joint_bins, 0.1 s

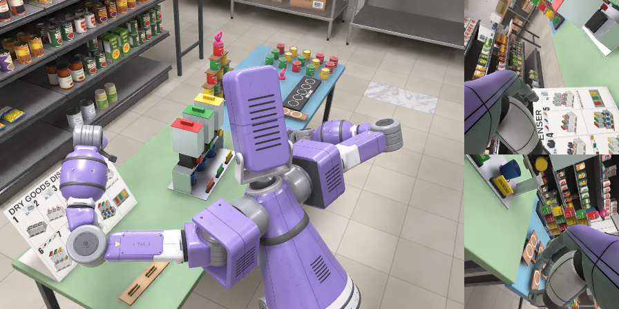R joints 98 112 -94 132 16 -47 45, 375 -515 149, 14 -58 -80, 99 8 12, 28, tips 15 25 124, 24 68 125, 7 68 125, -10 40 66. L joints 120 56 -60 97 82 -78 -22, 589 243 366, 34 24 -91, -58 82 0, 71, tips 15 12 123, 15 -104 124, 6 -44 74, -10 -40 66. Torso joints 387. Base. Camera -433 686 1248, 53 -56 -63, -71 -70 3

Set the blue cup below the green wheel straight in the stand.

128 128 128 128 128 128 128 75 128 128 128 128 128 128 128 128 128 128 128 128 128 128 128 129 128 128 128 188 128 128 128 128 128 128 128 128 128 128 128 128 128 136 119 117
